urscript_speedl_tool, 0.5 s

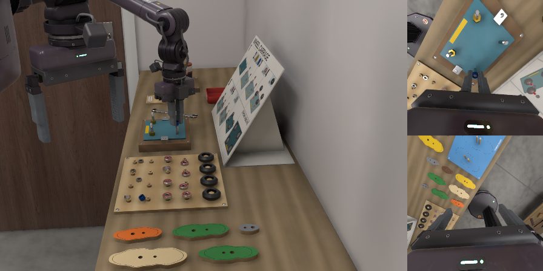R -187 259 661, 0 100 0, -77 0 -64, 110. L -91 505 1295, 0 100 0, 78 0 62, 13. Base. Camera 571, -1 39 92, 100 2 0

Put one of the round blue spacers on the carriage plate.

speedl(in_tool([0.001, 0.000, 0.000, 0.00, 0.00, 0.00]), a=5) # right
rq_move(0) # right
speedl(in_tool([0.000, 0.001, 0.050, 0.00, 0.00, 0.00]), a=5) # left
rq_move(237) # left
set_base([0.000, 0.000, 0.000])
